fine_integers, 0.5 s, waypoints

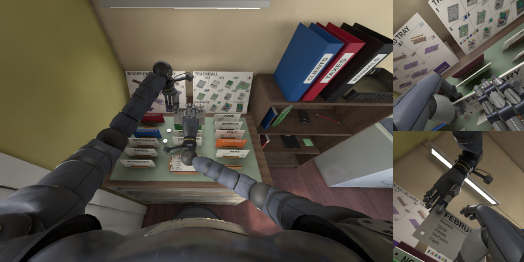R 580 44 201, 90 -1 -44, 44 -1 90, 96, tips 15 -19 119, 21 113 120, 4 114 121, -12 113 118, -28 110 98. L 607 107 223, -44 -3 -90, -90 1 44, 0, tips 15 -38 124, 21 -52 126, 4 -54 125, -13 -47 122, -27 -49 110. Base. Head 0 54. Camera 123 0 716, 58 0 -81, 0 -100 0
57974,4409,20142,15434,15244,9543,9600,1515,-1914,11892,2086,11270,12049,435,11367,12102,-1249,11345,11788,-2802,11021,9818,60682,10665,22301,19528,-19589,-4217,0,1492,-3817,12398,2096,-5178,12574,408,-5392,12496,-1268,-4668,12170,-2727,-4929,10961,0,0,0,13,9494

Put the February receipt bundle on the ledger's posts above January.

58899,4250,19697,16042,15129,9711,8857,1506,-408,12401,2081,9731,12480,437,9700,12510,-1245,9572,12196,-2810,9426,10701,60700,10689,22295,19525,-19586,-4214,0,1618,-5116,11893,1991,-4029,12095,386,-5041,12306,-1267,-4700,12168,-2722,-4925,10961,-1,0,-1,16,9492
